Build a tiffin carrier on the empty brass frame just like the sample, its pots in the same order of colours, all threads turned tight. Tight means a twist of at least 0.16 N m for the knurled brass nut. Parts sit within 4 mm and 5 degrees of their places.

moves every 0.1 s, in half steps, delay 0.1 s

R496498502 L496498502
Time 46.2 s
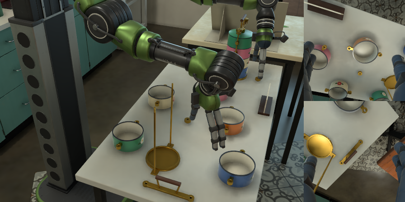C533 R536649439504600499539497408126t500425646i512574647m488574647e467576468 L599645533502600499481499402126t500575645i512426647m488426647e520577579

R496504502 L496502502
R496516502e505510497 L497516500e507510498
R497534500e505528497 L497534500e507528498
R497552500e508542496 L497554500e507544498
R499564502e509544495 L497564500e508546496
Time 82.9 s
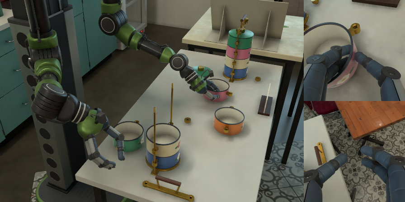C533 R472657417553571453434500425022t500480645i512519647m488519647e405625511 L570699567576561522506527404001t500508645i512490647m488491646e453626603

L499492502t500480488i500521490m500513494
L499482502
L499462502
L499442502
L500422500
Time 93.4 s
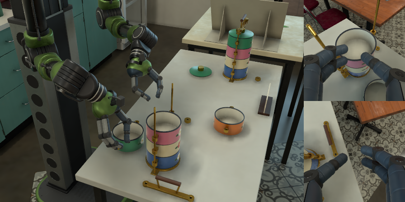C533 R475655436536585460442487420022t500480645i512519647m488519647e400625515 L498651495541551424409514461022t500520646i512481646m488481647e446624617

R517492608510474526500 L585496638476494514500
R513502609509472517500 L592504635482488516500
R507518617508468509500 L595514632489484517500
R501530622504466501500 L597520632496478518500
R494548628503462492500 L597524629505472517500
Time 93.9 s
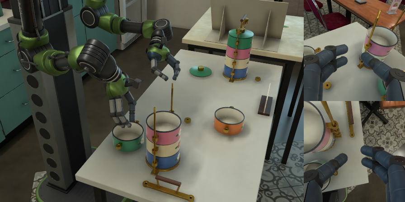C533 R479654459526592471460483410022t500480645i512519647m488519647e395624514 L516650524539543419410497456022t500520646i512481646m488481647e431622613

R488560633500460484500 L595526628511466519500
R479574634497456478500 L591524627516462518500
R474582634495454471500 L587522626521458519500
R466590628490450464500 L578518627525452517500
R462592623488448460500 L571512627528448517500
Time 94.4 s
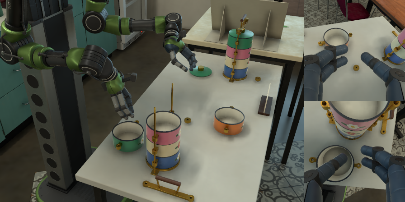C533 R477667487542588480486484402022t500480645i512519647m488519647e374618520 L535655551550553432424490436022t500520646i512481646m488481647e435624603

R460584606485452460500 L558506617527448514500
R462572587486458463500 L547500603526452513500
R469552559487468472500 L534498580521462509500
R478536538490476480500 L522496556516472505500
R487520520494486488500 L513498533510484503500
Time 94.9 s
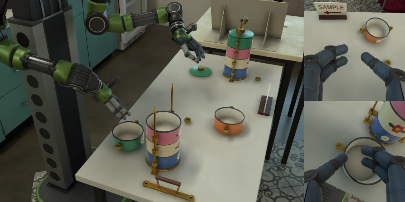C533 R470683508568572490513474404022t500480645i512519647m488519647e355609514 L547656575562569462450497414022t500520646i512481646m488481647e437624600

hold
hold
L502500501500498500500
hold
hold
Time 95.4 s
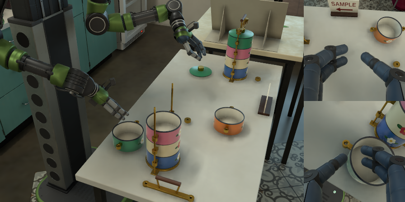C533 R468685511573568492517471406022t500480645i512519647m488519647e353608513 L549656579563571469456500410022t500520646i512481646m488481647e437624599

hold
hold
L498500499
L500500497
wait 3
R498508499
R498518499
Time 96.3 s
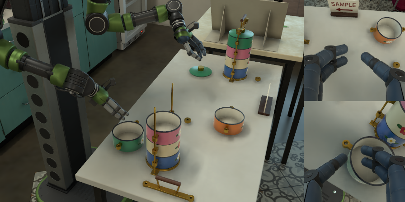C533 R468685511573568493517471406022t500480645i512519647m488519647e353608513 L549656579564571469456500410022t500520646i512481646m488481647e437624600

R500536497
R501550498
R500558500
R500556500
R497544500
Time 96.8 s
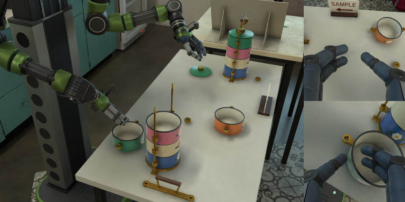C533 R469693511573568492517471406022t500480645i512519647m488519647e356610513 L549656579563571469456500410022t500520646i512481646m488481647e437624600

R498530499
hold
hold
hold
Rt500503500i500496500m500496500
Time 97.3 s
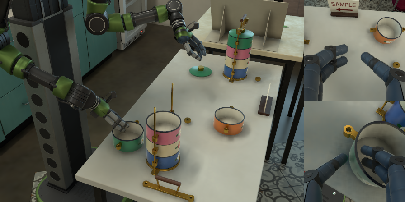C533 R468699510573568492517471406022t500480645i512519647m488519647e358612513 L549656579564571469456500410022t500520646i512481646m488481647e437624600

Rt500504500i500495500m500495500
Ri500495500m500495500
Rt500504500i500495500m500495500
Rt500504500i500495500m500495500
Rt500504500i500495500m500495500
Rt500504500i500495500m500495500
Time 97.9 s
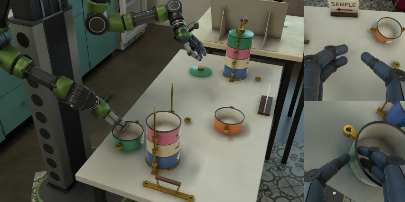C533 R468699510573568492517471406010t500485645i512512647m488512647e358612513 L549656579564571469456500410022t500520646i512481646m488481647e437624600

Rt500504500i500495500m500495500
Rt500504501i500499500m500495500
Rt500502501m500496500
Rt500507496i500492496m500494497
Rt500515491i500485493m500488493
Rt500521487i500480490m500483490
R500494500
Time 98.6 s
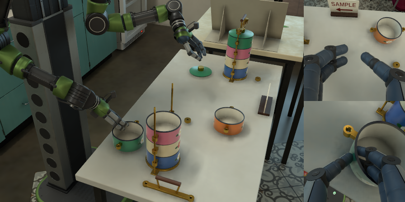C533 R468699510573568493517471406000t500491645i512508646m488505646e358612513 L549656579564571469456500410022t500520646i512481646m488481647e437624600

R500484500
R500464500t500519490
R499444502m500485492
R500424500
R500414500
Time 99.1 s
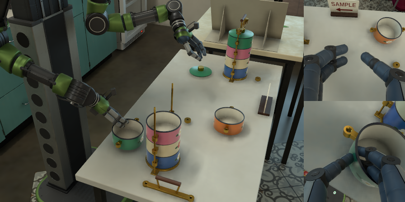C533 R468694511573568493517472406000t500492644i512508646m488505646e357610513 L549656579563571469456500410022t500520646i512481646m488481647e437624600

R498426499
R500444500
R499468502
R500484500
hold
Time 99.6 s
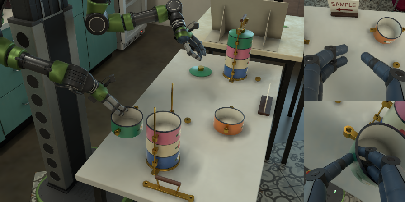C533 R468681511572569493517472406000t500492644i512508646m488505646e352607514 L549656579564571469456500410022t500520646i512481646m488481647e437624600

hold
hold
R491498505498498499500
R480498512
R466494524
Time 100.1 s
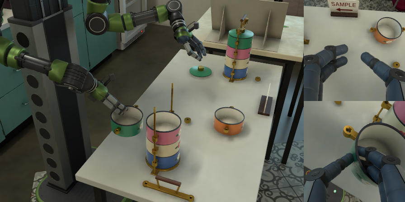C533 R468680511573568493518471406000t500492644i512508646m488505646e352607514 L549656579563571469456500410022t500520646i512481646m488481647e437624600

R454490533497500500500
R452484536
R453482537
R460478535
R470468535498500499500
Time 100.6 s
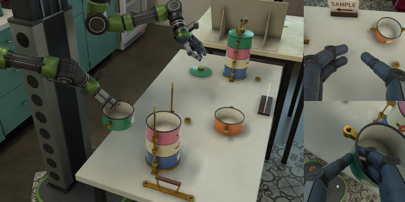C533 R459678518572569492518470406000t500492644i512508646m488505646e344601496 L549656579564571469456500410022t500520646i512481646m488481647e437624600

R482452536500500497500
R498434532
R513422523500500497500
R526414503
R532412485497502498500
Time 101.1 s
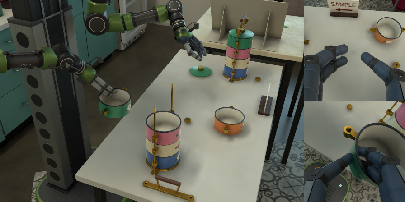C533 R457666524573568492518470406000t500492644i512508646m488505646e353598463 L549656578563571469456500410022t500520646i512481646m488481647e437624600

R536422467
R536434457497500498500
R541444448 L499500502
R545448439t500518490i500480490
R551448431498500496500
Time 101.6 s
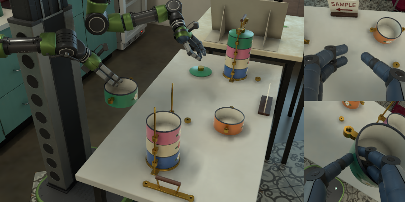C533 R465652516574567491517469407000t500492644i512508647m488505646e342599493 L549656579564571469456500410022t500520646i512481646m488481647e437624600

R562446424
R574440418
R585436417
R593432420497500500500
R598434430
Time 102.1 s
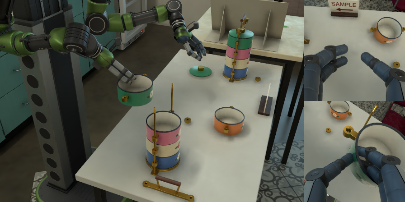C533 R480640500575566491517468407000t500491644i512508646m488505646e360611522 L549656579564571469456500410022t500520646i512481646m488481647e436624600

R596436438
R587450451498502499500
R572468463497502498500
R551490477
R532504485
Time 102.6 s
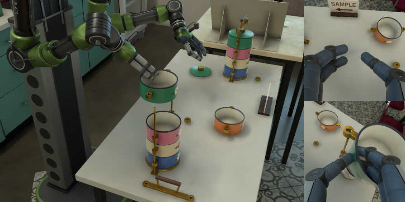C533 R498630489575566490516467407000t500491644i512508646m488505646e387623512 L549656579563571469456500410022t500520646i512481646m488481647e436624600

R515512494
R505512497
R500510500
R497504500
hold
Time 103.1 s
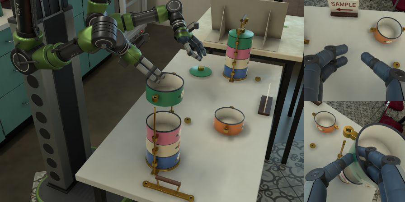C533 R502632487575565489516466407000t500491644i512508646m488505646e391624510 L549656579563571469456500410022t500520646i512481646m488481647e436624600

hold
hold
hold
Ri500479489m500486493
R496498502
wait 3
R497502500
R497510500
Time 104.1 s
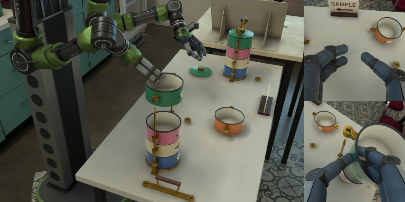C533 R501632487575565489516466407000t500491644i512508646m488505646e391624511 L549656579563571469456500410022t500520646i512481646m488481647e436624600

R497520500
R497530500498498499500
R499536502
R497544500
R496560502
